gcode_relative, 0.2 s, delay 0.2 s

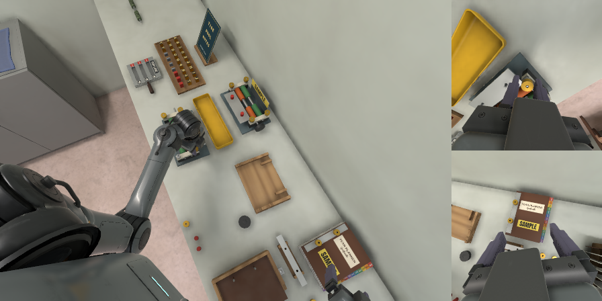R 330 -300 202, 57 0 -82, 0 -100 0, 94. L 368 348 79, 0 0 -100, -98 -21 0, 32. Base. Head 42 69. Camera 202 37 901, 27 24 -93, 66 -75 0

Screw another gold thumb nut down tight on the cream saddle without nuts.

T2 G91 G1 X-0.2 Y-0.1 Z-0.4 A0.3 B0.3 C23.3 S32.1
